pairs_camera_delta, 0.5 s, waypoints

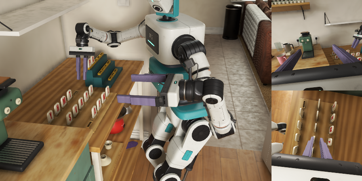R -291 -70 1509, -4 99 11, -98 -6 20, 24. L -23 -9 895, -95 -4 31, 29 -49 83, 128. Base. Camera 760, -3 -89 -45

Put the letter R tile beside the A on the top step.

R: position x=-2 y=+87 z=-45 rotation rx=-0.3 ry=-0.1 rz=+0.3 | L: position x=+0 y=+0 z=+0 rotation rx=+0.0 ry=+0.0 rz=+0.1 | base forward=+0 left=+0 turn_left=+0.0
